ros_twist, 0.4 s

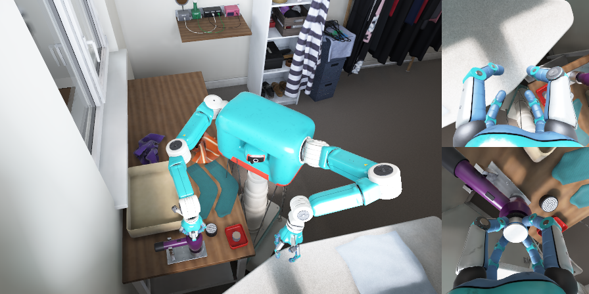R 545 -13 193, 0 -1 -100, -72 69 -1, 34, tips 0 -23 123, 24 0 122, 0 25 122, -24 0 122. L 439 352 280, 37 5 -93, 87 -37 33, 53, tips 0 33 123, 34 0 123, 0 -34 123, -33 0 123. Base. Camera 952 431 1382, -54 -39 -74, -58 81 0

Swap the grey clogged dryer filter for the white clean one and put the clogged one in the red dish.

right_twist: {linear: {x: 0.001, y: 0.000, z: 0.013}, angular: {x: 0.02, y: -0.01, z: 0.03}}
right_gripper: {position: 0.046}
right_thumb: {thumb_x: 0.000, thumb_y: -0.025, thumb_z: 0.003}
right_index: {index_x: 0.025, index_y: 0.003, index_z: 0.004}
right_middle: {middle_x: 0.000, middle_y: 0.025, middle_z: 0.003}
right_ring: {ring_x: -0.025, ring_y: 0.003, ring_z: 0.003}
left_twist: {linear: {x: 0.000, y: 0.000, z: 0.000}, angular: {x: 0.00, y: 0.00, z: 0.00}}
left_gripper: {position: 0.054}
left_thumb: {thumb_x: 0.000, thumb_y: 0.000, thumb_z: 0.000}
left_index: {index_x: 0.000, index_y: 0.000, index_z: 0.000}
left_middle: {middle_x: 0.000, middle_y: 0.000, middle_z: 0.000}
left_ring: {ring_x: 0.000, ring_y: 0.000, ring_z: 0.000}
cmd_vel: {linear: {x: 0.000, y: 0.000}, angular: {z: 0.000}}
